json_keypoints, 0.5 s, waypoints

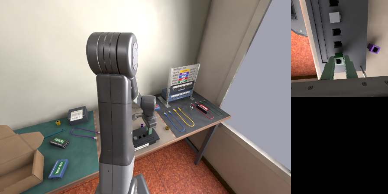R 348 -248 66, -1 0 -100, 100 0 -1, 21. Base. Camera -89 -36 665, 75 -33 -57, -40 -92 0
{"arm": {"points": [349.1, -248.5, 185.7, 327.8, -248.3, 65.8, 368.9, -248.4, 65.6]}, "base": [0.0, 0.0, 0.000]}

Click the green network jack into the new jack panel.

{"arm": {"points": [346.9, -248.6, 183.7, 336.6, -248.5, 63.7, 356.6, -248.5, 63.6]}, "base": [0.0, 0.1, 0.000]}
